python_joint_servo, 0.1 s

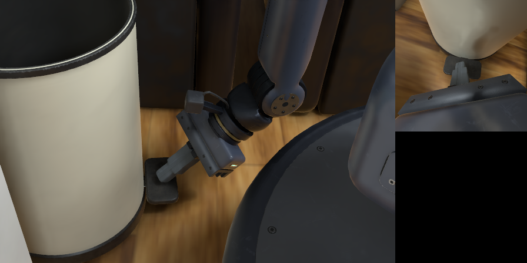R joints 17 112 64 -76 -43 158, 477 30 55, 40 57 -72, 92 -25 32, 0. Torso joints 106. Camera 72 390 648, 51 -53 -68, -70 -71 4
arm.servo_j([0.290, 1.954, 1.118, -1.318, -0.754, 2.766])
arm.gripper.move(0.000)
torso.move(0.106)

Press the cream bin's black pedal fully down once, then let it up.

arm.servo_j([0.292, 1.905, 1.185, -1.304, -0.758, 2.744])
arm.gripper.move(0.040)
